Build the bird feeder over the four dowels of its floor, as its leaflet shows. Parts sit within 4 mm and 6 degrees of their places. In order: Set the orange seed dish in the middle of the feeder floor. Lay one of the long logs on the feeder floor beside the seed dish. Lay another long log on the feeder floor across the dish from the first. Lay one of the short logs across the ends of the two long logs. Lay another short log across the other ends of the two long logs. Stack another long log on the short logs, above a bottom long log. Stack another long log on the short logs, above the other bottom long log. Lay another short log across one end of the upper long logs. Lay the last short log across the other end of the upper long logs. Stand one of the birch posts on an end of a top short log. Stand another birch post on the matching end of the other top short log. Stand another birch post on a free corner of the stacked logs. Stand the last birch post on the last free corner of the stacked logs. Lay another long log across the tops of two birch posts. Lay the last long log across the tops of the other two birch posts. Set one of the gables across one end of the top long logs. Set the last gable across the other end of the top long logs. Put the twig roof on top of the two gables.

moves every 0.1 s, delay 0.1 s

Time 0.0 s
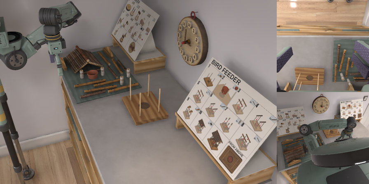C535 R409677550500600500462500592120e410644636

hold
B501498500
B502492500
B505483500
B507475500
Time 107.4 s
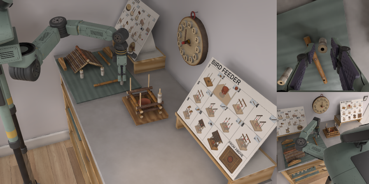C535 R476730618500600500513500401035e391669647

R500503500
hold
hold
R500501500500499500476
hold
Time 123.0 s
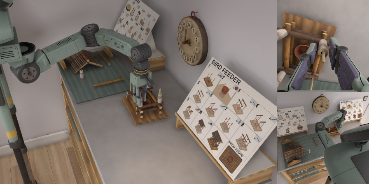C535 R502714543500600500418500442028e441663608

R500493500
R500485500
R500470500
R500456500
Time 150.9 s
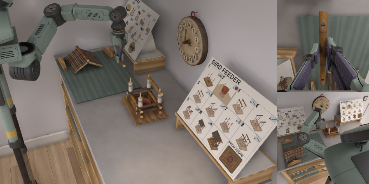C535 R475698612500600501408500460014e389649642

R519485450500502500500
R520490448
R520496448500502500500
R520500448e537504479
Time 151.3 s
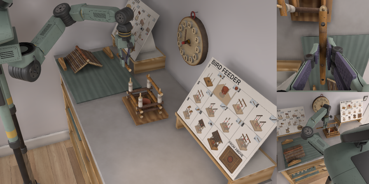C535 R484692591499600501408500462014e404646635

R520502447499501499500e540512479
R520505447499501499500e538510476
R519507450500502500500
R516508457
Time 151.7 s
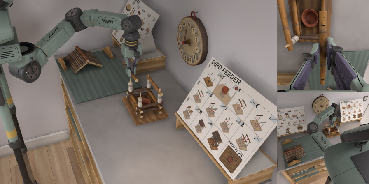C535 R492694569499600500407499464014e420649625

R514508464500501499500
R510506475
R506504484
R503502493
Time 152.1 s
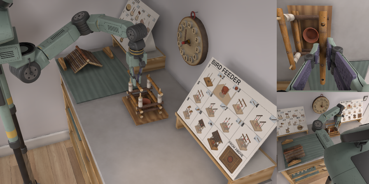C535 R497696555500600501406500465014e430649615

hold
hold
hold
hold
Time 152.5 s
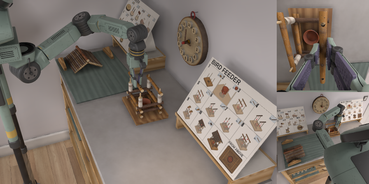C535 R498697554500600500406500465014e431650614

R499504500
R499508500501500501500
R500511500
R500512500
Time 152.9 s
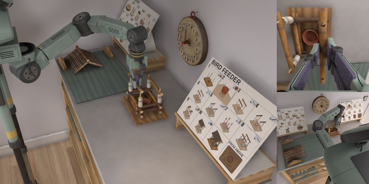C535 R498699554499600501406500465014e432650614

R500514500
R500516500
R500514500
R500510500
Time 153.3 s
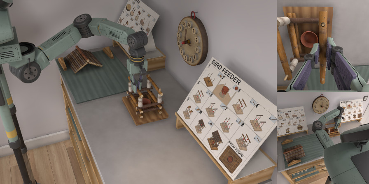C535 R498705554499600501406500465014e432653615

R500505500
hold
hold
R500500500500500500510
R500500500500500500507
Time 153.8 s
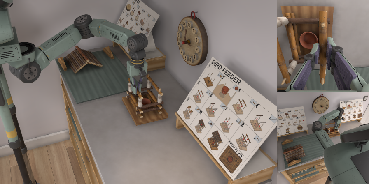C535 R498707554499600501406500465014e433654615

hold
hold
R500498500
R500491500
